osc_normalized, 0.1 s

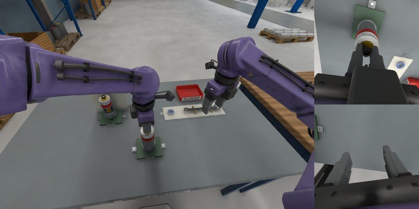R 439 -264 228, 0 0 -100, 36 -93 0, 62. L 408 -3 180, 0 0 -100, 100 4 0, 18. Base. Head -7 46. Camera 130 -10 588, 69 -8 -72, -12 -99 0

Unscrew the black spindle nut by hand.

[0.000, 0.000, 0.000, 0.000, 0.000, 0.000, -0.32, 0.000, 0.000, 0.000, 0.000, 0.000, 0.006, 0.36, 0.000, 0.000, 0.000, 0.000, 0.000]
